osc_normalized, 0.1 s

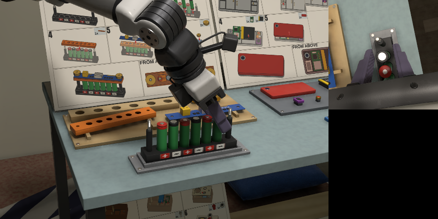R 800 -90 66, 51 -10 -85, -21 -98 -1, 34. Base. Camera 297 -695 438, 49 77 -41, 85 -53 1

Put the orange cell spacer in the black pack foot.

[0.000, -0.001, 0.022, 0.000, 0.000, 0.000, 0.38, 0.000, 0.000, 0.000]
